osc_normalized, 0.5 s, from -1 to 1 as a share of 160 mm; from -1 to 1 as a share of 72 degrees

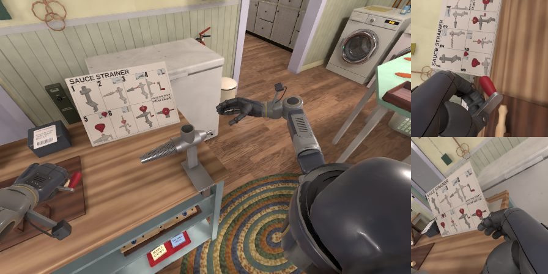R 536 -383 158, 9 96 -27, 100 -9 0, 80, tips 15 0 125, 21 94 126, 4 94 125, -12 95 122, -28 96 107. L 527 186 140, 47 31 -83, -71 69 -14, 0, tips 17 -42 122, 23 -58 125, 7 -57 124, -10 -42 56, -22 -42 51. Base. Camera 95 -34 602, 61 -36 -71, -51 -86 0

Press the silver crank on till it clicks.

[0.022, 0.052, -0.050, 0.049, -0.006, 0.006, -0.66, 0.000, 0.000, 0.000, 0.000, 0.000, 0.000, 0.000, 0.000, 0.000, 0.000, 0.000, 0.000, 0.000, 0.000, 0.000, -0.394, -0.729, 0.040, 0.192, -0.331, -0.198, 1.00, 0.000, 0.000, 0.000, 0.000, 0.000, 0.000, 0.000, 0.000, 0.000, -0.002, -0.007, -0.007, 0.000, 0.000, 0.000, 0.000, 0.000, 0.000]
